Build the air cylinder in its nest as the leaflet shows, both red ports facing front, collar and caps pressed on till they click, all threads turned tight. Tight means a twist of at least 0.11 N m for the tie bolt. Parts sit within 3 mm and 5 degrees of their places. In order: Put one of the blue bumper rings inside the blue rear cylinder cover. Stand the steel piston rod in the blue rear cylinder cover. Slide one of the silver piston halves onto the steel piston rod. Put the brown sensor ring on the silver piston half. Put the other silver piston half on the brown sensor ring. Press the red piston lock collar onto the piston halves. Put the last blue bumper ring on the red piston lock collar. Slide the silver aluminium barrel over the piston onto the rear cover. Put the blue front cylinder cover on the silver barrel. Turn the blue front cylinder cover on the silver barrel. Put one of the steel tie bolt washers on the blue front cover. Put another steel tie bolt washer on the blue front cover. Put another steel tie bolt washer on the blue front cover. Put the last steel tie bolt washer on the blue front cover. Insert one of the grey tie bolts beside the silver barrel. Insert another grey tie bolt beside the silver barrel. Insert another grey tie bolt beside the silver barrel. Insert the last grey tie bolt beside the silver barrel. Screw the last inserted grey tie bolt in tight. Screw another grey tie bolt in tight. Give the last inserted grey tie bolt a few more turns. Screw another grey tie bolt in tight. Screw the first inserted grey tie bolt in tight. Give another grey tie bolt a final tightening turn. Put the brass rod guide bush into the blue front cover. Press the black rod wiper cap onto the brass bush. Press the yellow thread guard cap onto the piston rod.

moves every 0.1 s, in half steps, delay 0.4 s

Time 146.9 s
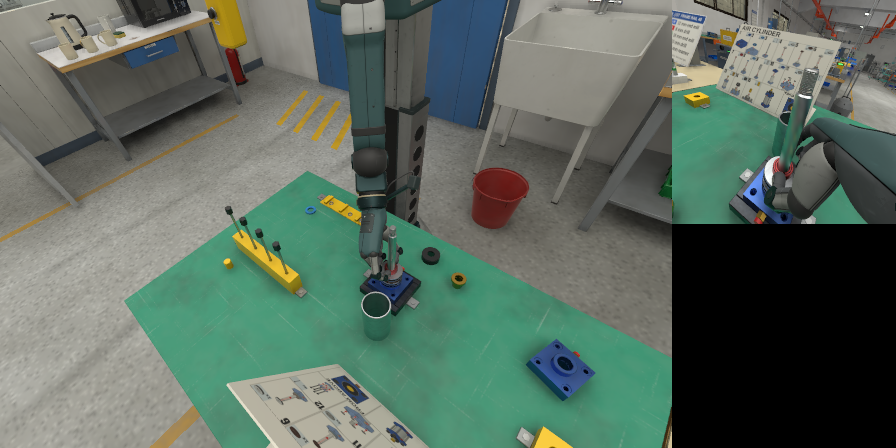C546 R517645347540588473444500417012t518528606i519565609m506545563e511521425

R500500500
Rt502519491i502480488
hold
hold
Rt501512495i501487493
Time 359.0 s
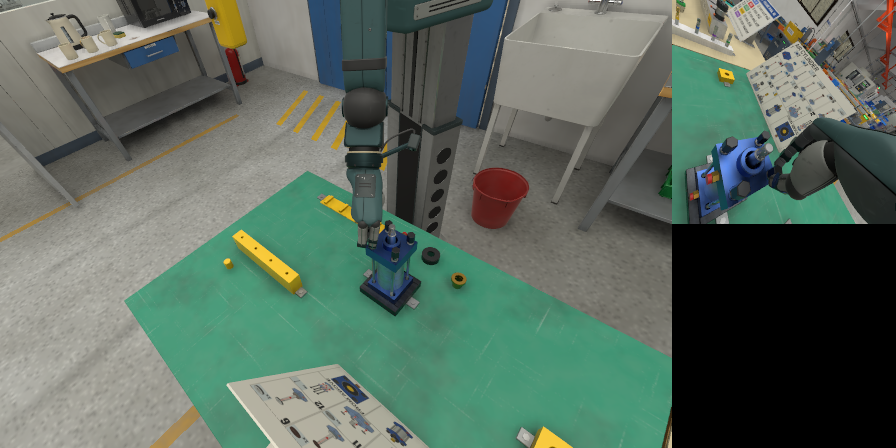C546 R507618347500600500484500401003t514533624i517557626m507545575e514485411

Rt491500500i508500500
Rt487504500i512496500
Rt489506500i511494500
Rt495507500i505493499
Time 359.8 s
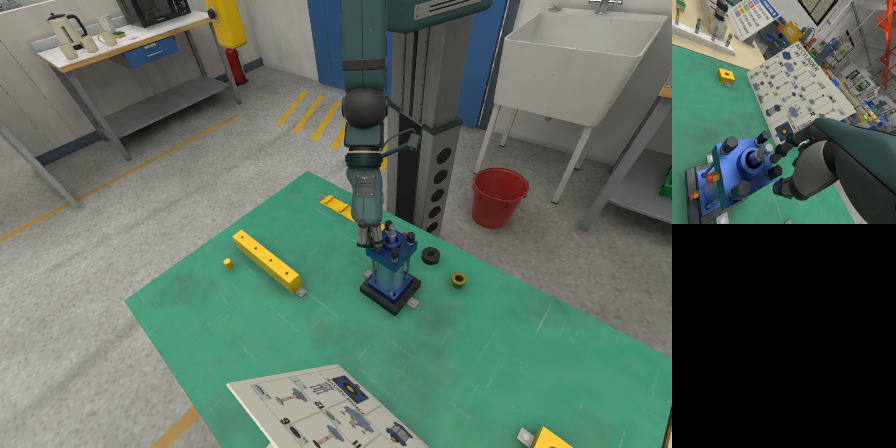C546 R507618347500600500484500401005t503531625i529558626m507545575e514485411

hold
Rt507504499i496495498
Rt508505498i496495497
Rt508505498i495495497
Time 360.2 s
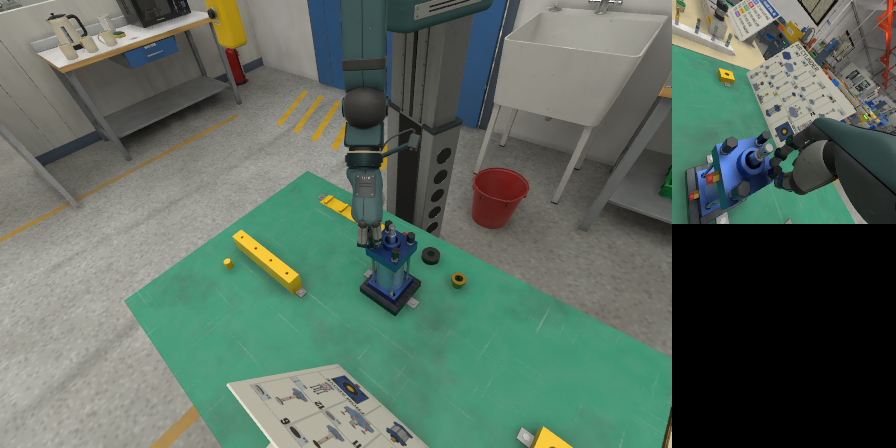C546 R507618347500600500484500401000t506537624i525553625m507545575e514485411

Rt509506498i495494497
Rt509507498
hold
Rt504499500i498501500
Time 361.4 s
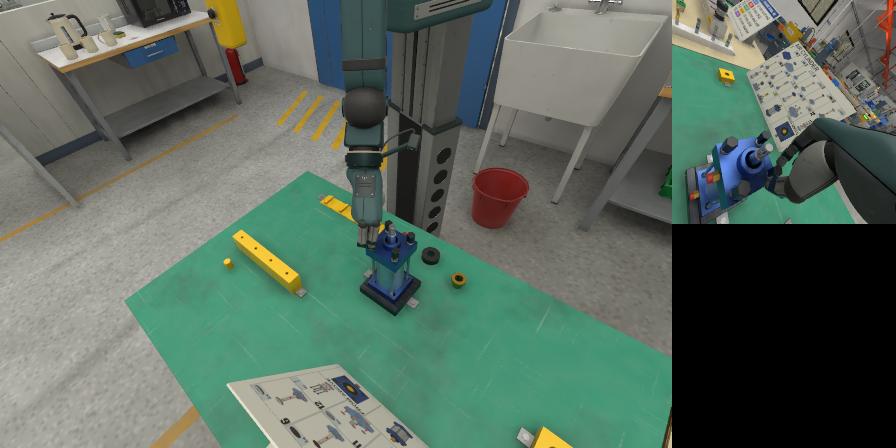C546 R507618347500600500484500401011t516527625i517562626m507545575e514485411

Rt506510499i496491498
Rt508510498i494490497
Rt508505499i496494498
Ri496495498
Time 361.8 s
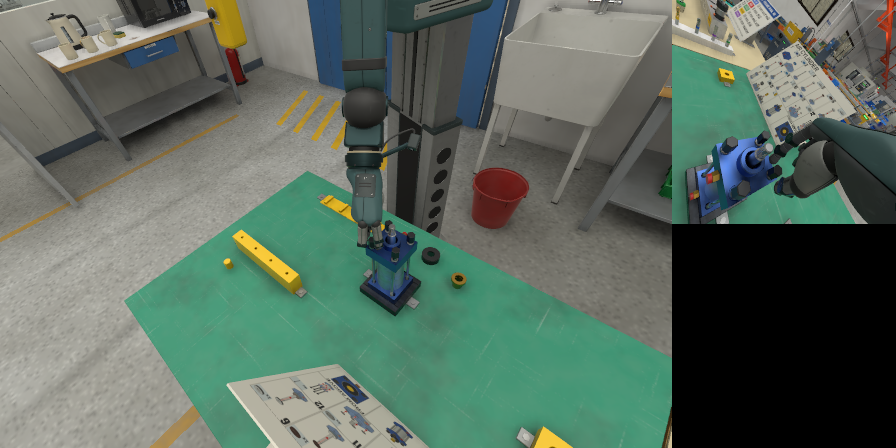C546 R507618347500600500484500401003t503533625i528557626m507545575e514485411

Rt507503499
Rt508504499i496495498
Rt509505498i496495497
Ri495494497
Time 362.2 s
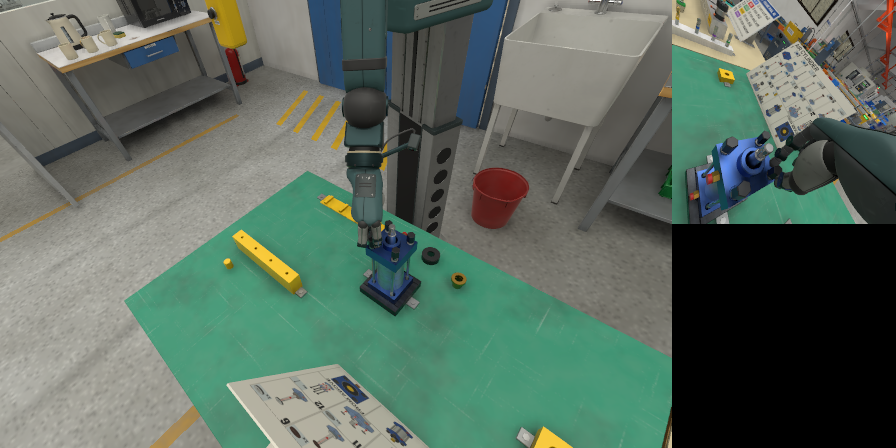C546 R507618347500600500484500401000t507537624i525553625m507545575e514485411

Rt509507498i496494497
Ri497493497
Rt507508497
Rt503497500i498502500
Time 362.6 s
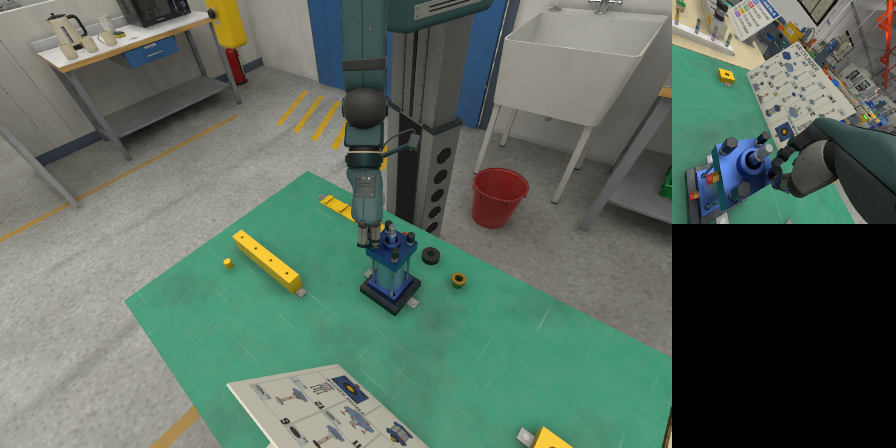C546 R507618347500600500484500401001t510534624i521556626m507545575e514485411

Rt502494500i499505500
Rt500494500
Rt495497500i504503500
Rt490501500i509499500
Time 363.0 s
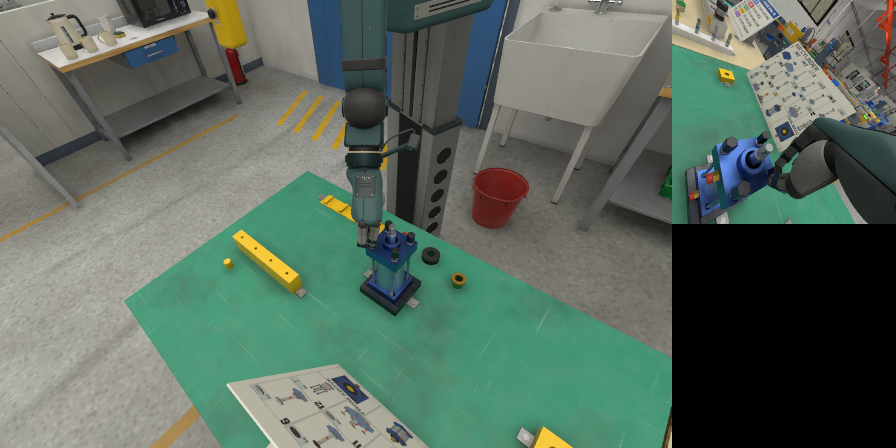C546 R507618347500600500484500401003t515533624i517557625m507545575e514485411

Rt487505500i512495500
Rt490507500i509494500
Rt496508500i503493500
Rt504509499i498491498
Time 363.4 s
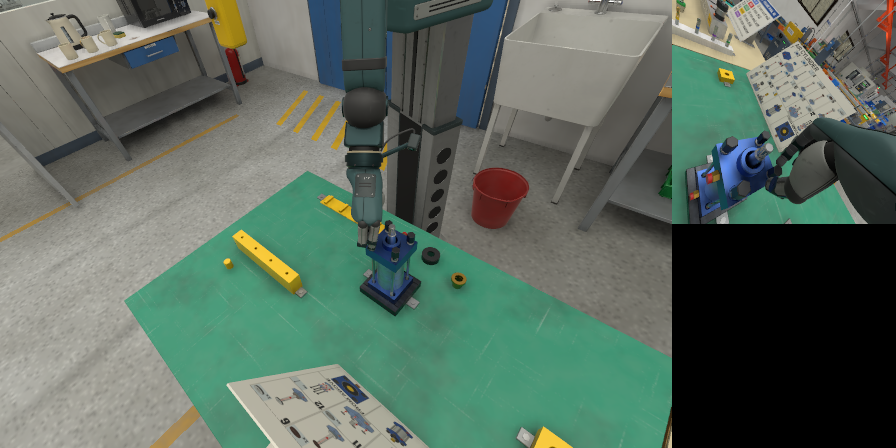C546 R507618347500600500484500401011t514527625i518562626m507545575e514485411

Rt508510499i495490498
Rt508505499i495493498
Rt507503499i496495498
Rt507503499i496495497
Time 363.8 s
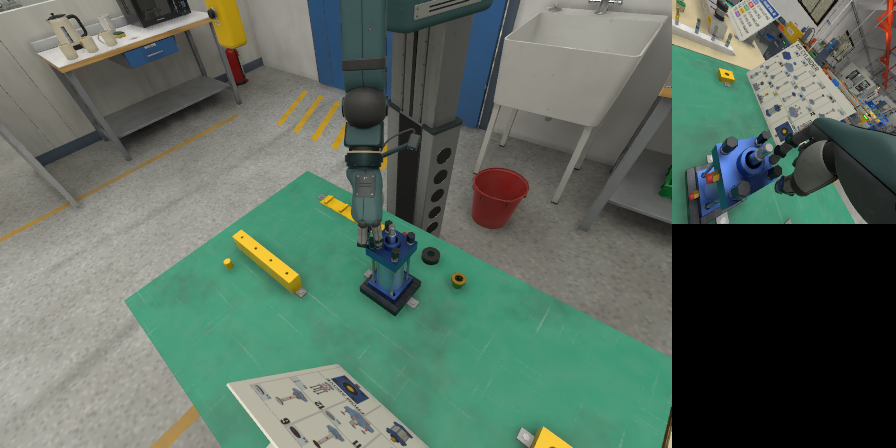C546 R507618347500600500484500401002t503533625i528556626m507545575e514485411

Rt508504499i496495497
Rt508505498
R500500502t509505498i496495497
Rt509506498i496494497
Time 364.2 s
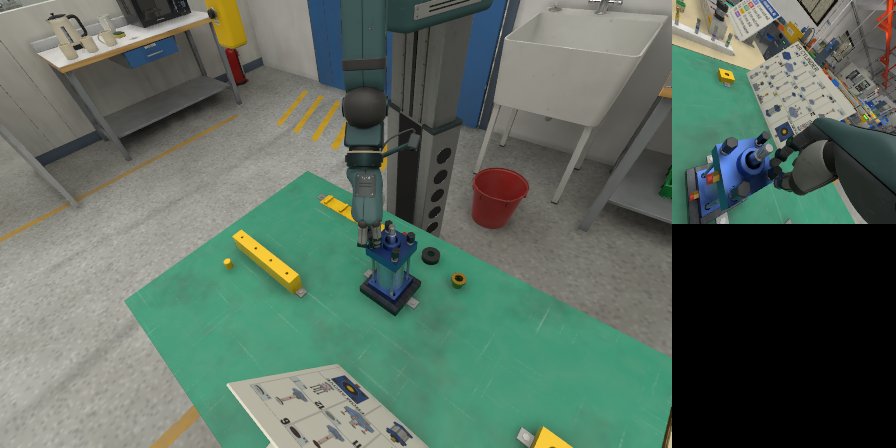C546 R507618347500600500484500401000t507537624i525553626m507545575e514485411

Rt509507498i496493497
hold
Rt503498500i497501500
Rt502495500i498504500
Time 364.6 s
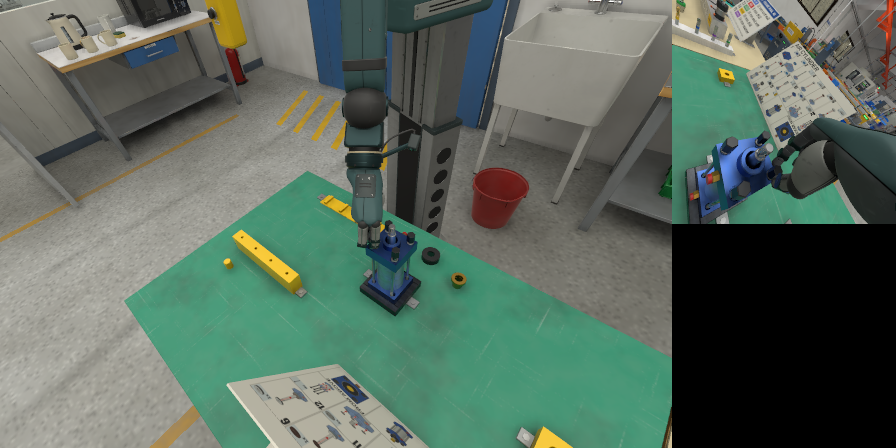C546 R507618347500600500484500401001t509535624i522556626m507545575e514485411

Rt502494500i499505500
Rt498496500i502504500
Rt492499500i507501500
Rt487504500i511497500
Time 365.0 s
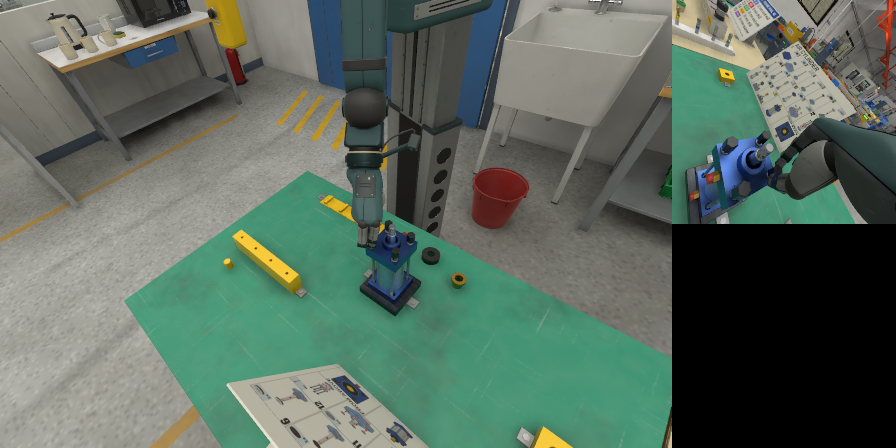C546 R507618347500600500484500401005t515532624i516558626m507545575e514485411

Rt488506500i512494500
Rt493507500i506493500
Rt501508500i500492499
Rt507510499i495490498
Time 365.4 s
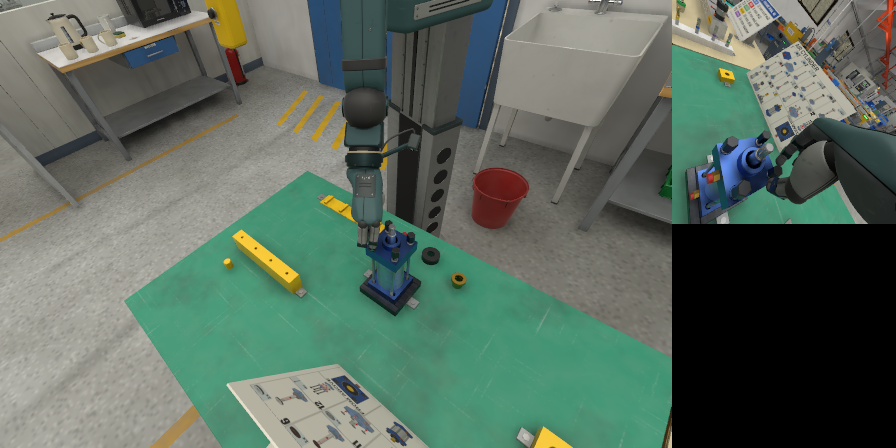C546 R507618347500600500484500401011t512528625i520562626m507545575e514485411

Rt508509498i494490497
Rt507504499i496494498
Rt507503499i496495498
Rt508503499
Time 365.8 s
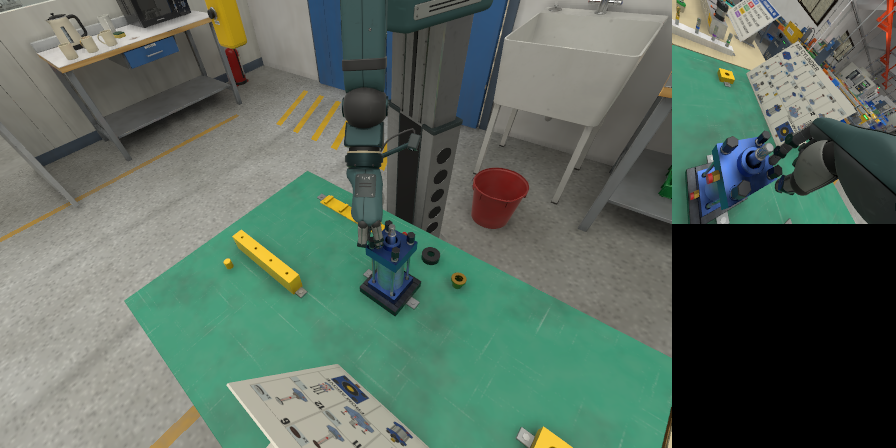C546 R507618347500600500484500401000t504536625i527554625m507545575e514485411

Rt508504499i496495498
R498500502t509505498i496495497
Rt509506498i495494497
Rt509507498
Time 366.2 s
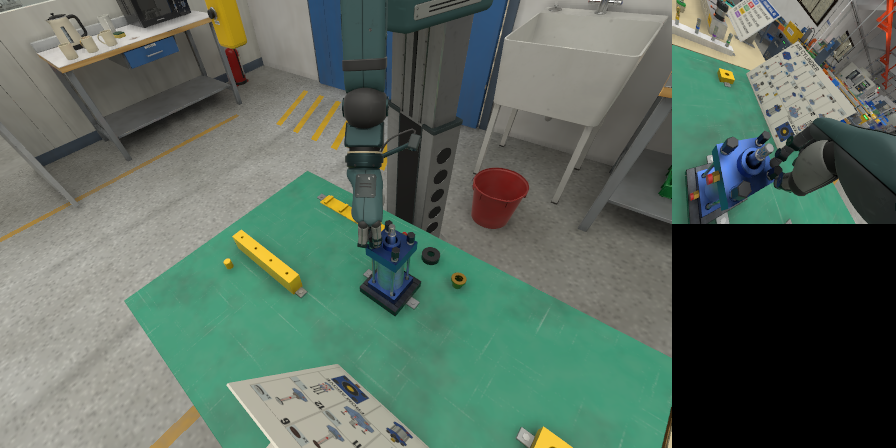C546 R508618347500600500484500401000t507536624i524553626m507545575e514485411

Ri497492497
Ri499492497
Rt502497500i498503500
Rt502494500i499505500
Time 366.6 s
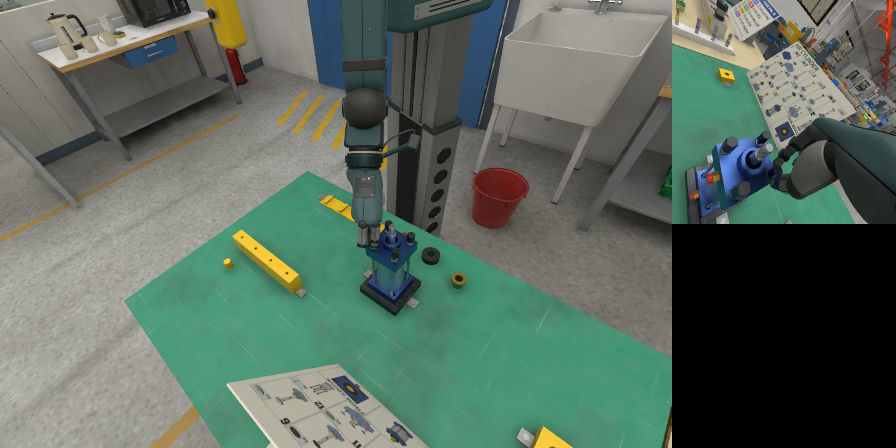C546 R507618347500600500484500401002t511534624i520556626m507545575e514485411

Rt499494500i500505500
R500500500t494497500i505502500
Rt489502500i510498500
Rt487506500i512495500
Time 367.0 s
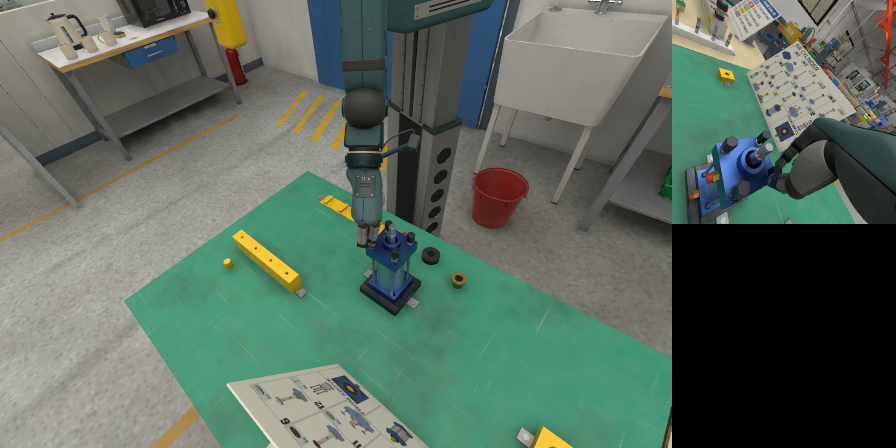C546 R507618347500600500484500401005t516532625i516559626m507545575e514485411

Rt491507500i508494500
Rt498508499i502493499
Rt505509499i497491498
Rt508509499i494490497
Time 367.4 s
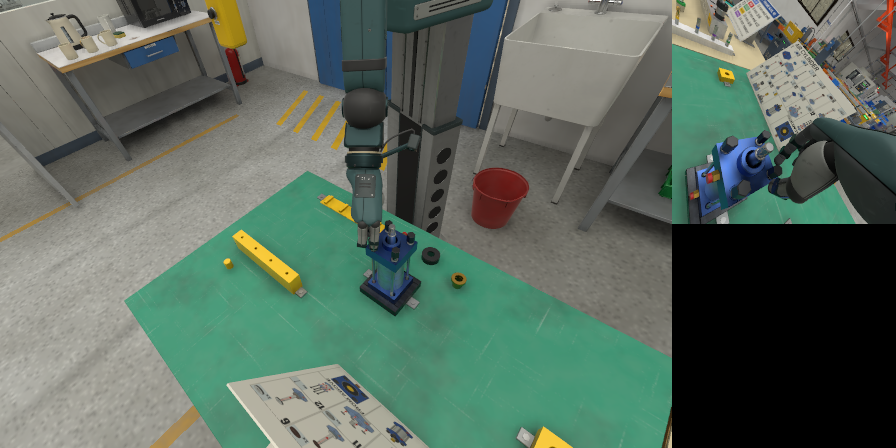C546 R507618347500600500484500401009t509529625i523561626m507545575e514485411

Rt508505500i496494498
hold
Rt508503499i497495498
Ri496495498
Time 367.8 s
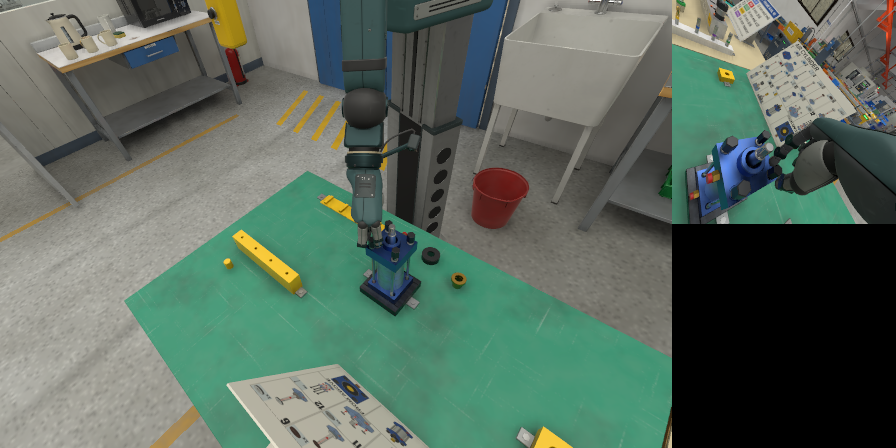C546 R507618347500600500484500401000t505538624i527553625m507545575e514485411

Rt509504498i495495497
Rt509505498i495494497
Rt509506498i496493497
Ri497493497
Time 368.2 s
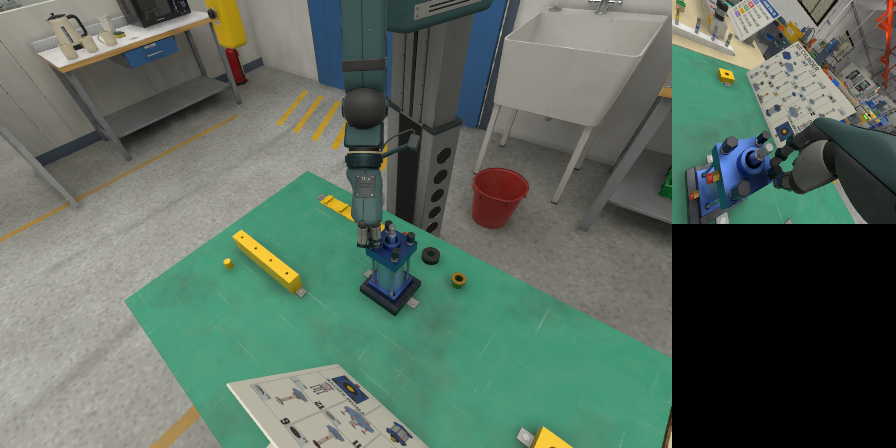C546 R507618347500600500484500401000t507537625i525554626m507545575e514485411

Rt507508497
Rt503498500i498502500
Rt502495500i498505500
Rt501494500i499505500
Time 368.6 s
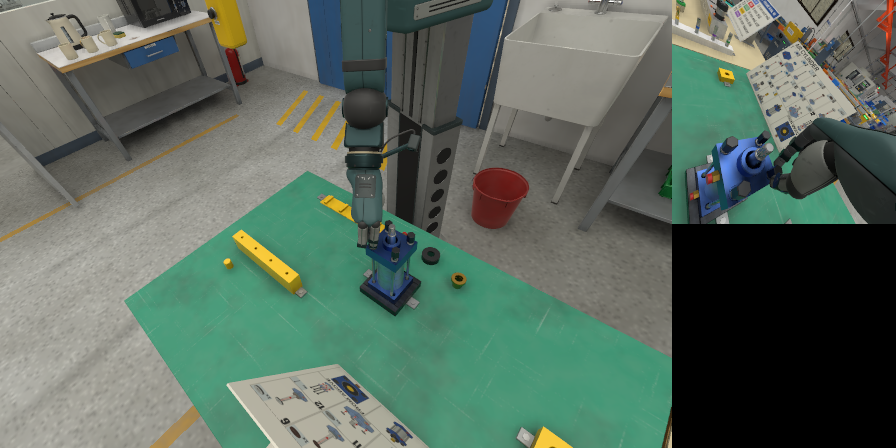C546 R507618347500600500484500401002t512533624i519557626m507545575e514485411

Rt497496500i503503500
Rt491500500i508500500
Rt487504500i512496500
Rt488506500i511494500
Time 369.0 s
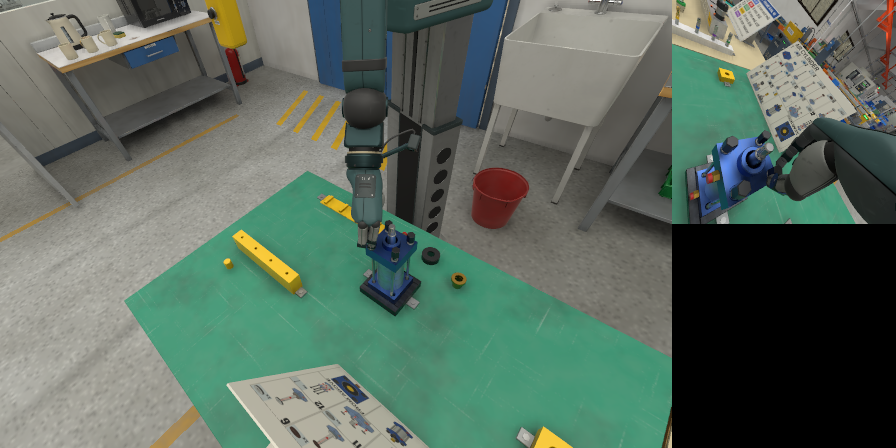C546 R507618347500600500484500401007t516530624i516560626m507545575e514485411

Rt495507500i505493500
Rt502509499i498491498
Rt508510499i494490498
Rt509506500
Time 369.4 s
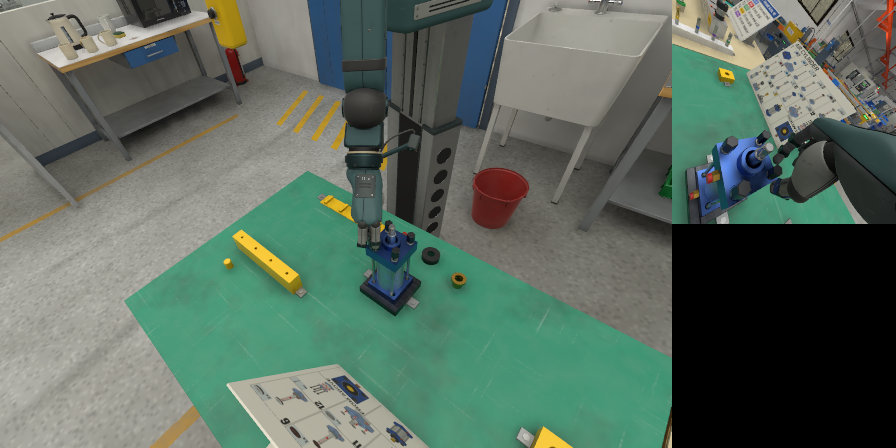C546 R507618347500600500484500401009t508529625i523561626m507545575e514485411

Rt507504500
Rt507504499i497495497
Rt507504498i496495497
Rt508504498i495495497
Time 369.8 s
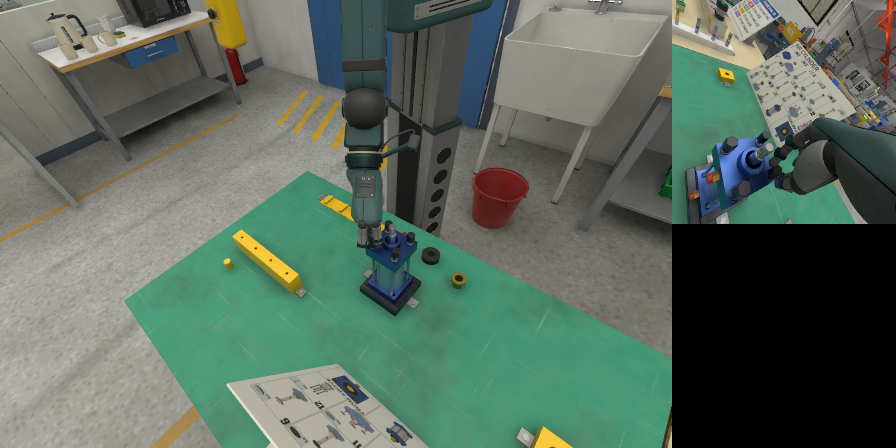C546 R507618347500600500484500401000t506538624i526553625m507545575e514485411

Rt509505498i495494497
Rt509506498i496494497
Rt508507498i496493497
Rt508508498
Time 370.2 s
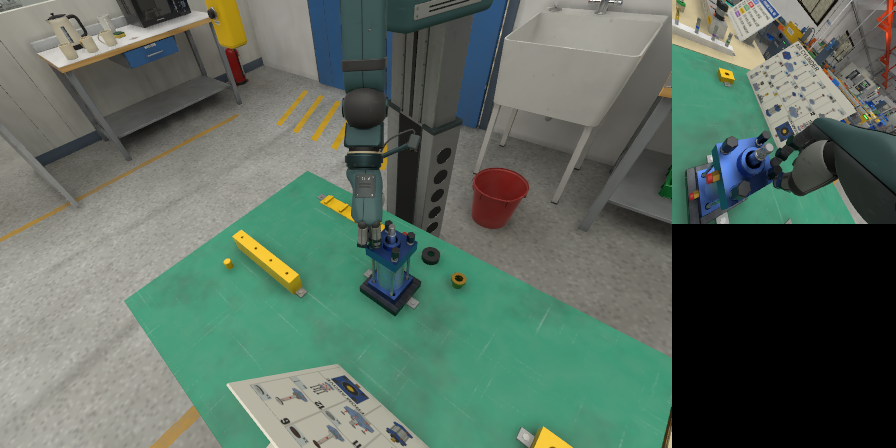C546 R507618347500600500484500401000t508536624i524554626m507545575e514485411

Rt504498500i498501500
Rt503496500i499503500
Rt501494500i499505500
Rt498496500i501504500
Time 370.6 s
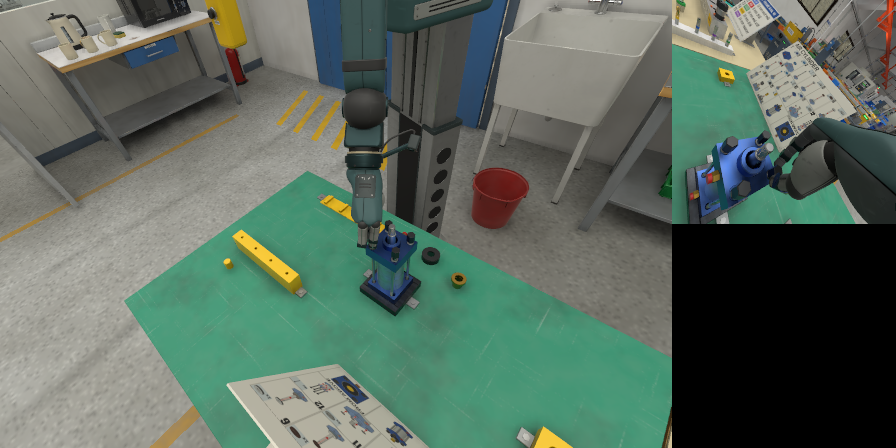C546 R507618347500600500484500401003t513533624i517557625m507545575e514485411

Rt493498500i506502500
Rt488503500i511498500
Rt487506500i512494500
Rt492507500i507493500
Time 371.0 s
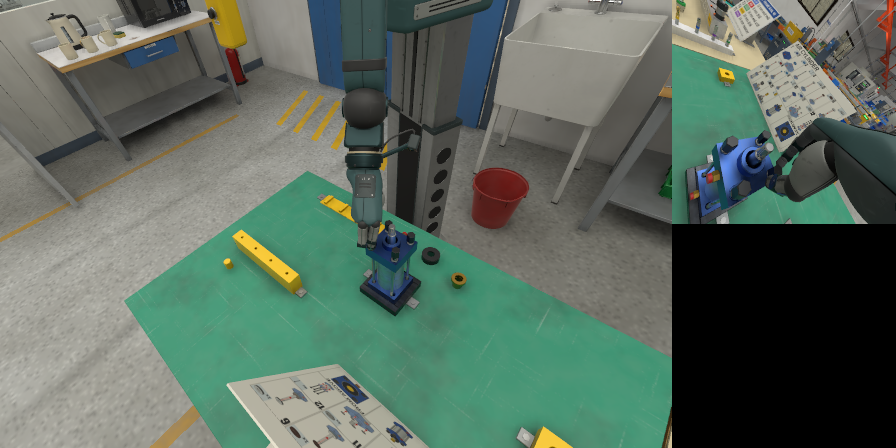C546 R507618347500600500484500401009t516529625i515561625m507545575e514485411

Rt500508499i501492499
Rt506509499i495490498
Rt508509499i494490497
Rt507504500i496494498
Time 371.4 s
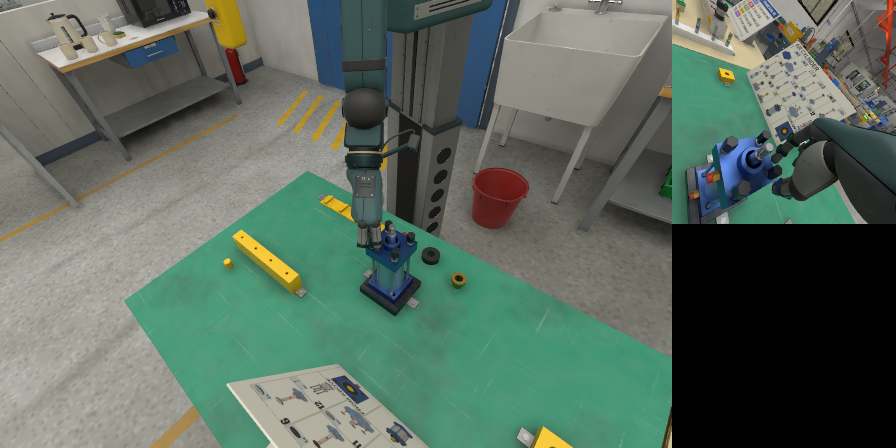C546 R507618347500600500484500401006t504531625i527559626m507545575e514485411

Rt507504500i497495498
Rt508504499i497495498
Rt508504498i496495497
Rt508504498i495495497
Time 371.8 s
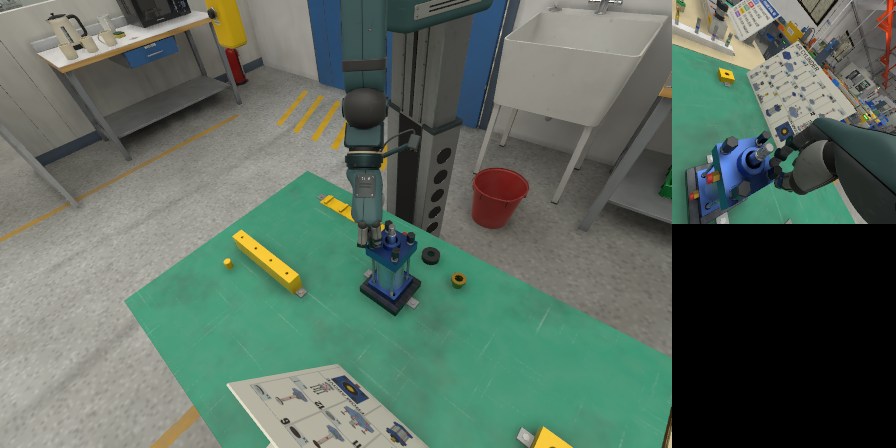C546 R507618347500600500484500401000t506538624i525553625m507545575e514485411

Rt509505498i495494497
Rt509506498i496493497
hold
Rt507508497i499492497
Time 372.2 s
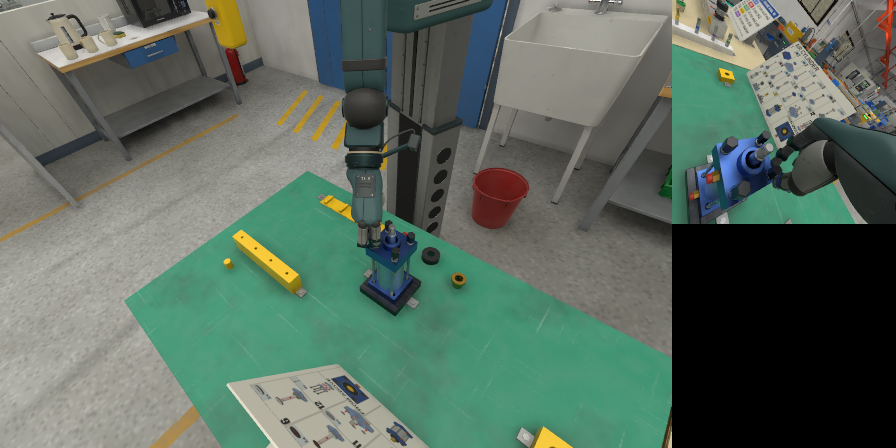C546 R507618347500600500484500401000t508535624i523555626m507545575e514485411

Rt503497500i498502500
Rt502494500i498505500
Rt500494500i499505500
Rt495497500i504503500
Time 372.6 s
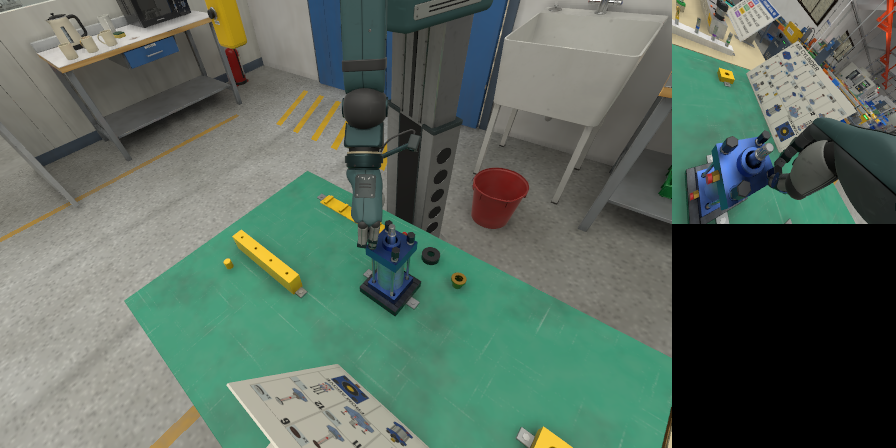C546 R507618347500600500484500401003t514533624i517557626m507545575e514485411

Rt490501500i510499500
Rt487505500i512495500
Rt490507500i509494500
Rt496508500i503493499
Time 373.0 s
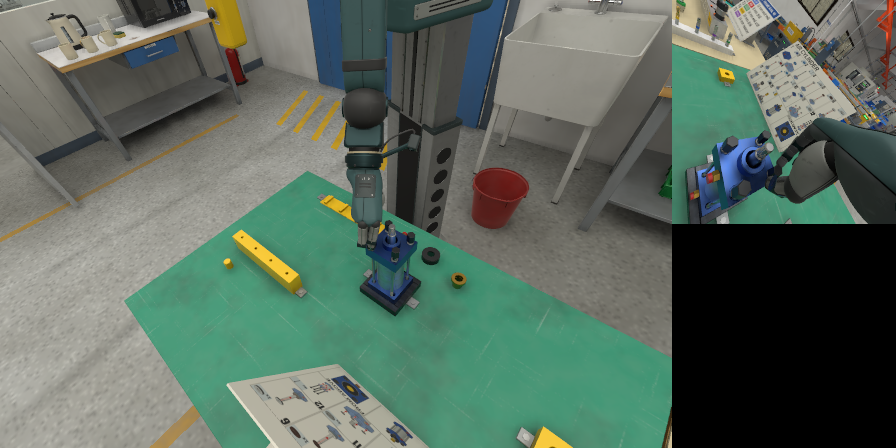C546 R507618347500600500484500401010t516528624i516561625m507545575e514485411

Rt503509499i497492498
Rt508510499i495490498
Rt508505500i495493499
Rt507503500
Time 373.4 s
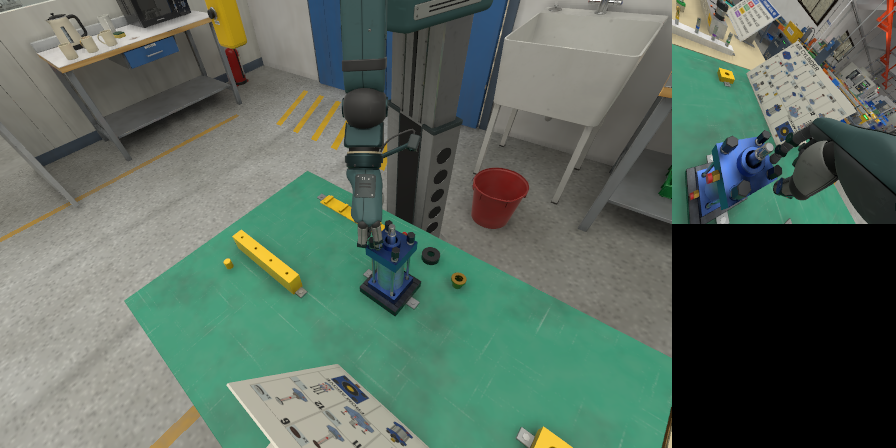C546 R507618347500600500484500401004t503532624i528557626m507545575e514485411

Rt507503499i496495497
Rt507504499i496495497
Rt508505498i496495497
Rt509505498i496494497
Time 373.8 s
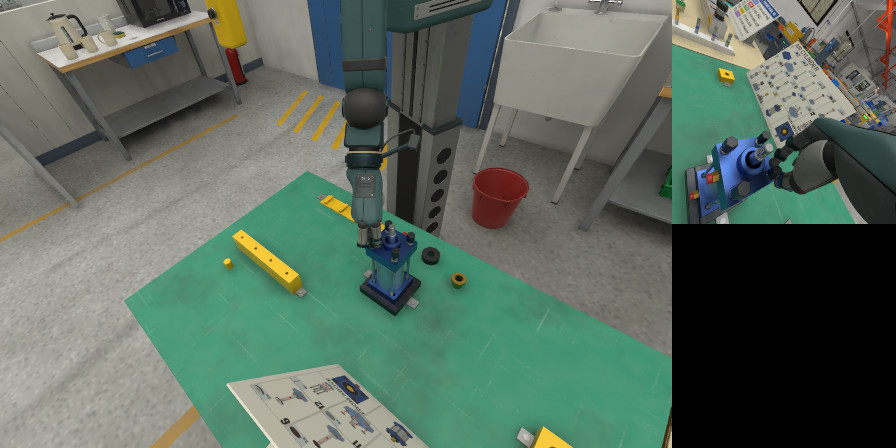C546 R507618347500600500484500401000t506537625i525553626m507545575e514485411

Rt509506498i496494497
Rt509507498i496493497
hold
Rt504498500i498501500
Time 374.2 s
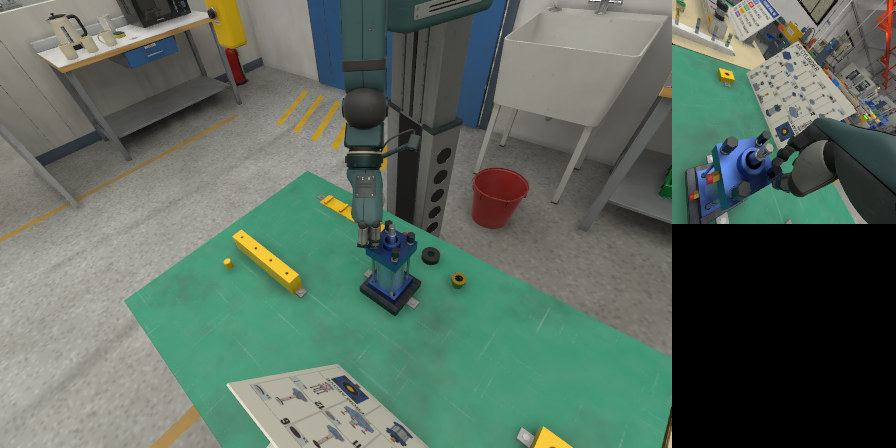C546 R507618347500600500484500401000t508535624i522555626m507545575e514485411

Rt502495500i499504500
Rt501494500i499505500
Rt497496500i502504500
Rt492499500i507501500
